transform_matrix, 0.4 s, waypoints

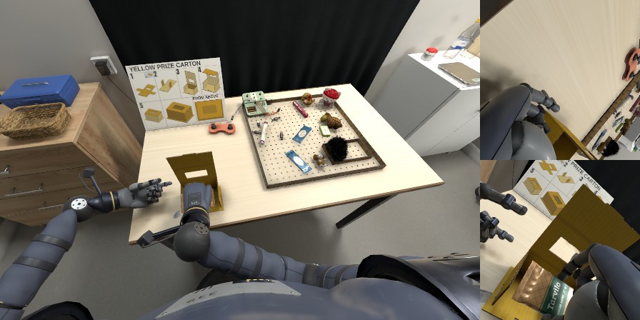R 370 97 851, 30 2 -95, 95 5 31, 33, tips 15 13 125, 15 76 125, 6 45 63, -10 42 56, -22 41 51. L 453 213 839, 21 -97 13, -38 4 92, 53, tips 15 -1 124, 15 -93 126, 7 -44 74, -10 -40 66, -21 -39 59. Head -7 54. Camera 122 -9 1391, 58 -7 -81, -13 -99 0
right matrix: -0.052 0.951 0.304 0.370 0.999 0.048 0.020 0.097 0.004 0.305 -0.952 0.851; gripper: 0.033; thumb: 0.015 0.013 0.125; index: 0.015 0.076 0.125; middle: 0.006 0.045 0.063; ring: -0.010 0.042 0.056; little: -0.022 0.041 0.051
left matrix: 0.900 -0.384 0.205 0.453 0.238 0.038 -0.971 0.213 0.365 0.922 0.125 0.839; gripper: 0.053; thumb: 0.015 -0.001 0.124; index: 0.015 -0.093 0.126; middle: 0.007 -0.044 0.074; ring: -0.010 -0.040 0.066; little: -0.021 -0.039 0.059
head: -0.128 0.949

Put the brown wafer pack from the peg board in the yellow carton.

right matrix: -0.056 0.993 0.105 0.396 0.998 0.055 0.012 0.098 0.006 0.106 -0.994 0.805; gripper: 0.017; thumb: 0.016 0.026 0.123; index: 0.016 0.065 0.124; ring: -0.011 0.042 0.056; little: -0.021 0.041 0.051
left matrix: 0.899 -0.387 0.204 0.453 0.236 0.037 -0.971 0.213 0.368 0.921 0.124 0.839; thumb: 0.015 -0.001 0.125; ring: -0.010 -0.041 0.065; little: -0.021 -0.040 0.059
